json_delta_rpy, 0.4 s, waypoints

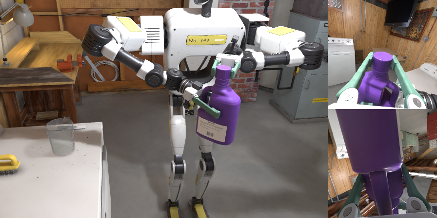R 587 -60 302, 68 69 -26, -71 71 2, 98. L 579 -73 453, 88 -47 -1, -47 -88 0, 53. Camera 1567 -473 837, -87 16 -46, 17 99 2

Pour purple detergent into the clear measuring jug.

{"right": {"position": {"x": -4.6, "y": -4.1, "z": 2.7}, "rotation": {"roll": -0.3, "pitch": 0.3, "yaw": -0.2}, "grip": 0.71}, "left": {"position": {"x": -8.4, "y": 2.3, "z": 29.3}, "rotation": {"roll": -0.4, "pitch": -0.4, "yaw": -3.2}, "grip": 0.35}}
